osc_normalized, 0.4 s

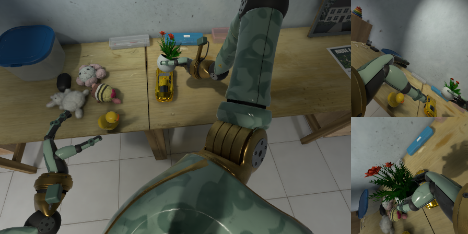R 400 -381 938, 86 50 -12, 31 -68 -67, 59, tips 12 5 105, 18 77 106, 3 77 105. L 375 -46 1013, 9 -98 -19, -99 -7 -14, 81, tips 12 11 103, 17 -89 104, 4 -89 105. Camera 96 -53 1398, 28 -35 -89, -78 -63 0

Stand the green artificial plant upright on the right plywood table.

[-0.053, -0.300, -0.148, -0.392, 0.026, -0.103, -0.09, 0.000, 0.000, 0.000, 0.000, 0.000, 0.000, 0.000, 0.000, 0.000, 0.005, 0.498, 0.087, 0.048, 0.080, -0.221, -1.00, 0.000, 0.000, 0.000, 0.000, 0.000, 0.000, 0.000, 0.000, 0.000]
